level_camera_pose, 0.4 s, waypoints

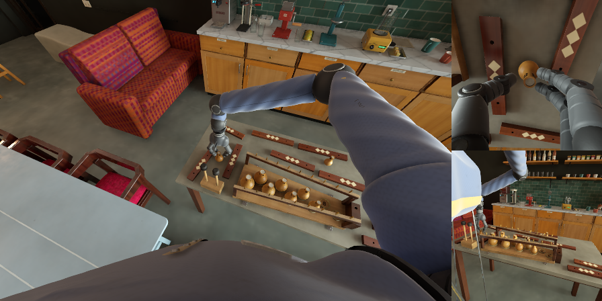R -38 853 578, -1 100 0, -93 -1 38, 34, tips 0 -29 176, 15 27 177, -15 28 178. Base. Camera 933, 0 82 57, 100 0 0
R490713394499600500407499538034t500500500i500500500m500500500 B500500500

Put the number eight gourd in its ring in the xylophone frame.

R490714394499600501407499537029t500504500i500496500m500495500
